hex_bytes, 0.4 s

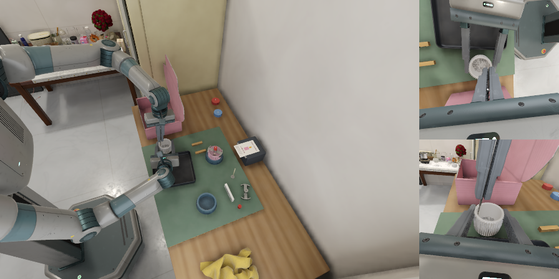R -176 938 663, -14 34 93, 99 0 15, 65. L -193 880 654, -9 99 -9, -91 -12 -40, 3. Base. Camera 989, 5 80 60, 100 -6 0

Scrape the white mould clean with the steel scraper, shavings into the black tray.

80080080080080080090C7DD7F880C7F57D4900FFF800800800
